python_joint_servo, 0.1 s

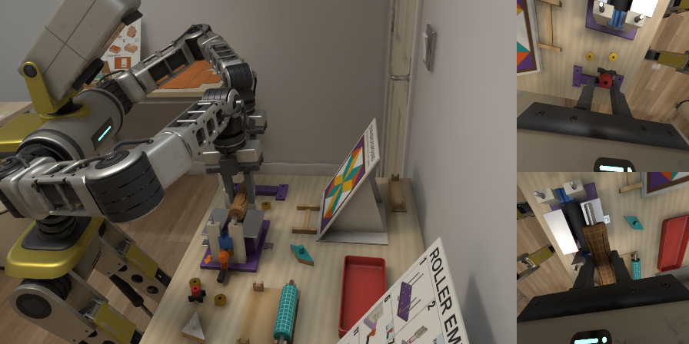R joints 107 32 -94 106 100 -90 -8, 419 -97 967, 9 -2 -100, 98 -15 9, 31. L joints 115 36 -107 107 108 -82 -31, 410 124 949, 0 0 -100, -99 14 0, 29. Torso joints 336. Base. Camera 535 -863 1456, -9 87 -49, 100 5 -8
right.servo_j([1.866, 0.565, -1.640, 1.859, 1.745, -1.577, -0.134])
right.gripper.move(0.031)
left.servo_j([2.003, 0.625, -1.870, 1.873, 1.893, -1.438, -0.540])
left.gripper.move(0.029)
torso.move(0.336)
base.move(0.000, 0.000, 0.000)

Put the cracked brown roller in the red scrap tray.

right.servo_j([1.853, 0.653, -1.667, 1.798, 1.679, -1.566, -0.277])
right.gripper.move(0.000)
left.servo_j([2.003, 0.625, -1.870, 1.873, 1.894, -1.439, -0.541])
left.gripper.move(0.001)
